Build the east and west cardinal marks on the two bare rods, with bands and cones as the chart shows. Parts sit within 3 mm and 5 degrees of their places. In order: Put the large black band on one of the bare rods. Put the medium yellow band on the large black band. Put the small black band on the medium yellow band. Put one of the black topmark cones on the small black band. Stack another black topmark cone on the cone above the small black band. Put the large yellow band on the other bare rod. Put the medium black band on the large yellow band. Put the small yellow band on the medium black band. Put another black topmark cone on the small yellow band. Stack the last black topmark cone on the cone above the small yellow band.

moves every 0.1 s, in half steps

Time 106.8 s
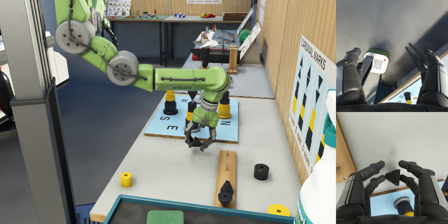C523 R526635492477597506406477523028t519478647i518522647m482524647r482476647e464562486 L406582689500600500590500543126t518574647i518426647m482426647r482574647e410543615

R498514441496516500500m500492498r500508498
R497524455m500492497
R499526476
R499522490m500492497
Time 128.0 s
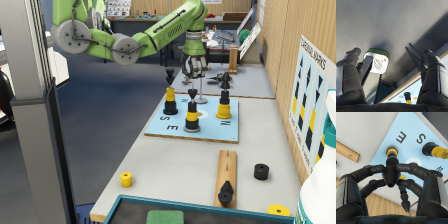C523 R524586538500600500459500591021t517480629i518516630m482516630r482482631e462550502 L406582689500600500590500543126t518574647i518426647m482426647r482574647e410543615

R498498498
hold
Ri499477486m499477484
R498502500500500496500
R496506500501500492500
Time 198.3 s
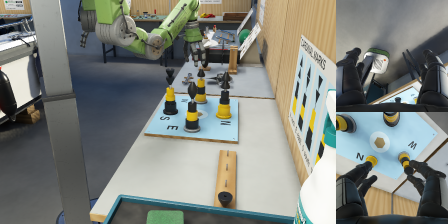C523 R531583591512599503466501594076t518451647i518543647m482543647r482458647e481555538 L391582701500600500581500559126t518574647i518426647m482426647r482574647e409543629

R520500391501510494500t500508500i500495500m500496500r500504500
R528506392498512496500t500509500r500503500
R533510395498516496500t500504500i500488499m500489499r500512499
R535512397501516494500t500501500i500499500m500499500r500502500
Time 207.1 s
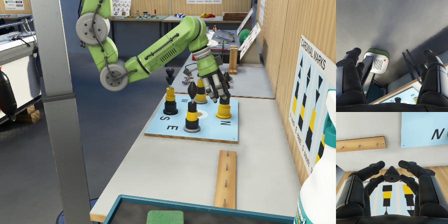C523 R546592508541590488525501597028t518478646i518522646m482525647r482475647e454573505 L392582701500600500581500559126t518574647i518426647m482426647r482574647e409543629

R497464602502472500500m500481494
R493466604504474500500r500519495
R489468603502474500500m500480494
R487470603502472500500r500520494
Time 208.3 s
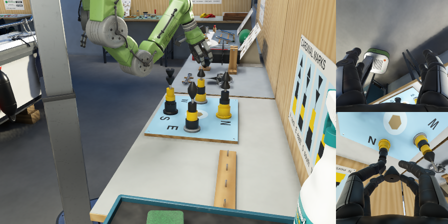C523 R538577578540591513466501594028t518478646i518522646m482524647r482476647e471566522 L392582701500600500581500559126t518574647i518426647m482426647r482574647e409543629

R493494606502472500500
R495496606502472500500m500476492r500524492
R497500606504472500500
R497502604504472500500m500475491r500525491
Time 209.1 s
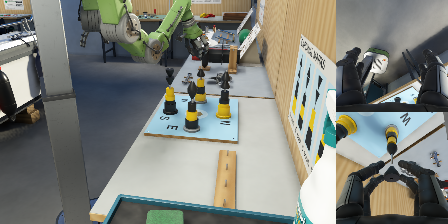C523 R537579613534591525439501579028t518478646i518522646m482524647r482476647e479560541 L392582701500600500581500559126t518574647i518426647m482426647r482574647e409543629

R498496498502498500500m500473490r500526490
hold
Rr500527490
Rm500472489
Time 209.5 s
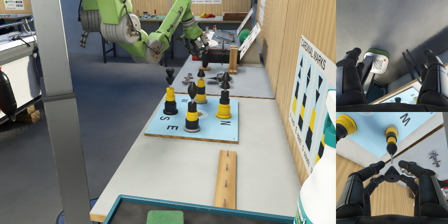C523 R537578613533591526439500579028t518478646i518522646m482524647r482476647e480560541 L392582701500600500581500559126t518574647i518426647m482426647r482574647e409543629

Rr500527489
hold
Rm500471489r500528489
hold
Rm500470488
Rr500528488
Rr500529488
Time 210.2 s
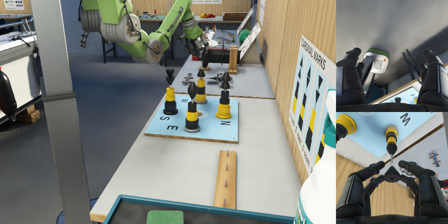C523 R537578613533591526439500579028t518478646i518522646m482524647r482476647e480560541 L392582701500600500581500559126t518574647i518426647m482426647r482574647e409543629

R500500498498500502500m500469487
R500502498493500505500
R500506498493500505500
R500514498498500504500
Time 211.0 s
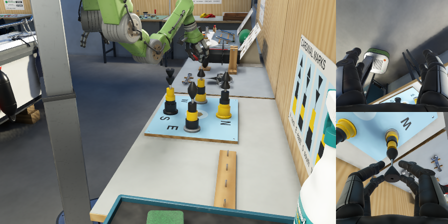C523 R537584613530593522439501579028t518478646i518522646m482524647r482476647e480561542 L392582701500600500581500559126t518574647i518426647m482426647r482574647e409543629

R498538498m500467485
R498528498
R498516496m500466485
R498506496r500532486
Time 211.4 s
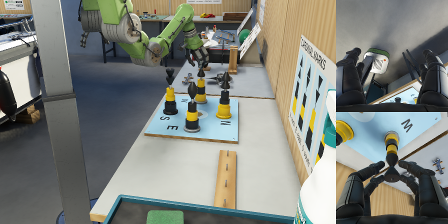C523 R537591614530593522439501579028t518478646i518522646m482524647r482476647e479563540 L392582701500600500581500559126t518574647i518426647m482426647r482574647e409543629

hold
Rm500466484
Rm500465484
Rt500494500i500507500m500471486r500526488
Rt500488500i500512500m500477488r500520490
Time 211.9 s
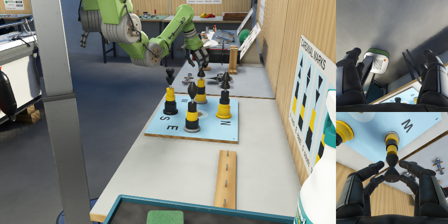C523 R537592613530593522439501579034t518475646i518525646m482524646r482476647e479563540 L392582701500600500581500559126t518574647i518426647m482426647r482574647e409543629

Rt500484500i500517500m500485491r500513492
Rt500486500i500515500m500490493r500508494
Rm500493496r500505496
Rm500496498r500503498
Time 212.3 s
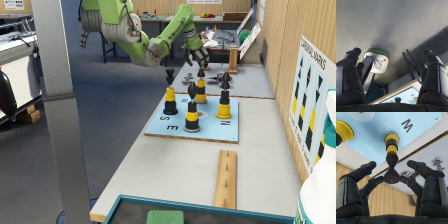C523 R537592613530593522439501579066t518459646i518541646m482524643r482474643e479563540 L392582701500600500581500559126t518574647i518426647m482426647r482574647e409543629

Rm500500499r500499500
Rm500503501r500497501
Rm500506502r500495502
Rm500509502r500491502
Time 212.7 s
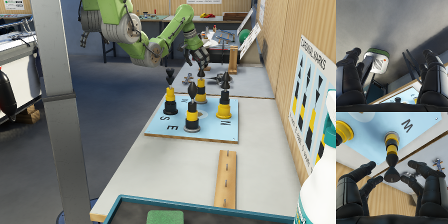C523 R537592613530593522439501579067t518458646i518542646m482528644r482470645e479563540 L392582701500600500581500559126t518574647i518426647m482426647r482574647e409543629

Rm500513502r500489502
Rm500511502r500490502
Rm500508501r500493501
hold
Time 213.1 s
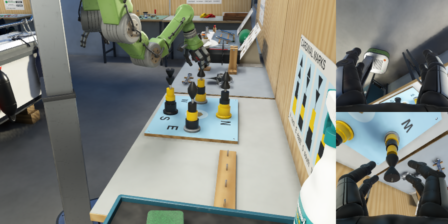C523 R537592613530593522439501579067t518458646i518542646m482540646r482459647e479563540 L392582701500600500581500559126t518574647i518426647m482426647r482574647e409543629

R491494491m500502500
R476484479
R464470464
R455454451502500498500
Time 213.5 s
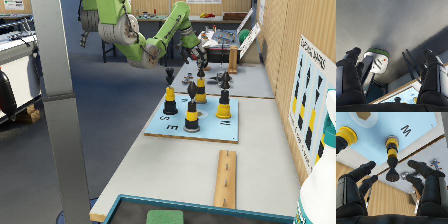C523 R532587608530593523439501579067t518458646i518542646m482541646r482458647e476564537 L392582701500600500581500559126t518574647i518426647m482426647r482574647e409543629

R452442441
R455436435502500498500
R457436433502500496500
R461438435502500496500
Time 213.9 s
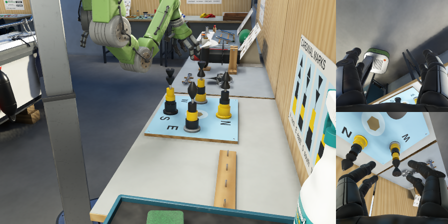C523 R523575596533591525439500579067t518458646i518542646m482541646r482458647e470565528 L392582701500600500581500559126t518574647i518426647m482426647r482574647e409543629

R466446446
R474460459
R485474474
R493488489500500500500e493486491
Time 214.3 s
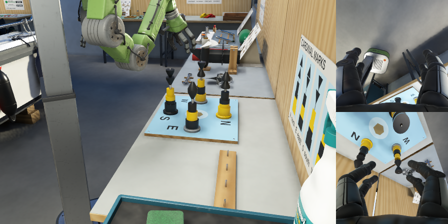C523 R517566588533591526439500579067t518458646i518542646m482541646r482458647e467562523 L392582701500600500581500559126t518574647i518426647m482426647r482574647e409543629

Re494492495
hold
hold
hold
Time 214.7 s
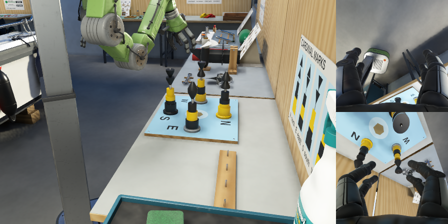C523 R517566588533591526439500579067t518458646i518542646m482541646r482458647e466561522 L392582701500600500581500559126t518574647i518426647m482426647r482574647e409543629

hold
R498500496
hold
R498500496
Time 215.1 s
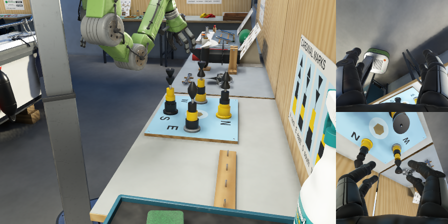C523 R517566587533591526439500579067t518458646i518542646m482541646r482458647e466561522 L392582701500600500581500559126t518574647i518426647m482426647r482574647e409543629

hold
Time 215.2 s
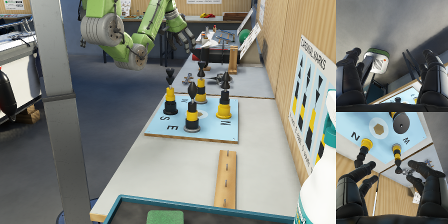C523 R517566587533591526439500579067t518458646i518542646m482541646r482458647e466561522 L392582701500600500581500559126t518574647i518426647m482426647r482574647e409543629

hold
hold
hold
hold
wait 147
done
